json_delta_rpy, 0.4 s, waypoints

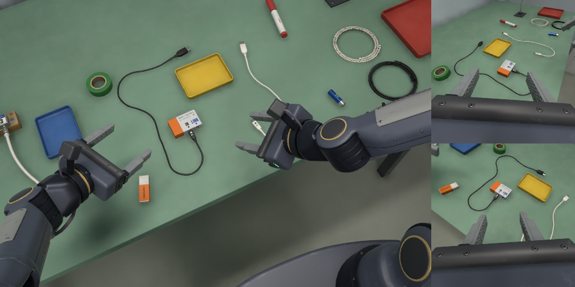R 414 -21 150, 65 41 -64, 65 -73 20, 56. L 478 212 158, 53 -74 -41, -83 -55 -9, 82. Camera 56 161 899, 43 -13 -89, -36 -93 -4

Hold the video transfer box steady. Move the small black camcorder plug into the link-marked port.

{"right": {"position": {"x": 31.9, "y": 54.2, "z": -50.4}, "rotation": {"roll": 5.5, "pitch": 2.0, "yaw": -15.1}, "grip": 0.29}, "left": {"position": {"x": 40.0, "y": -22.7, "z": -42.4}, "rotation": {"roll": 3.5, "pitch": 4.4, "yaw": -12.0}, "grip": 0.63}}
